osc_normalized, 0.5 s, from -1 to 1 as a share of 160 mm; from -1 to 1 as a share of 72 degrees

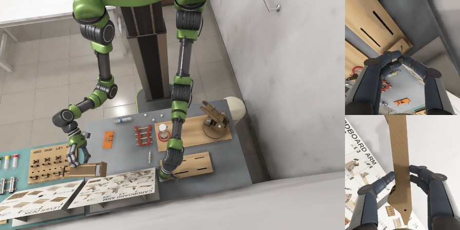R 660 -400 1172, 99 13 8, -2 -42 91, 25, tips 0 -22 145, 12 20 146, -12 19 146. L 752 -20 936, 0 0 -100, 70 -71 0, 4, tips 0 11 145, 12 -11 147, -12 -8 146. Base. Camera 858 12 2096, -36 5 -93, 17 98 -1

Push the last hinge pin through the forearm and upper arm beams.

[0.001, 0.002, 0.000, 0.000, 0.000, 0.000, 0.84, 0.000, 0.000, 0.000, 0.000, 0.000, 0.000, 0.000, 0.000, 0.000, -0.050, 0.395, 0.629, -0.164, 0.043, -0.101, 1.00, 0.000, 0.000, 0.000, 0.000, 0.000, 0.000, 0.000, 0.000, 0.000, 0.000, 0.000, 0.000]
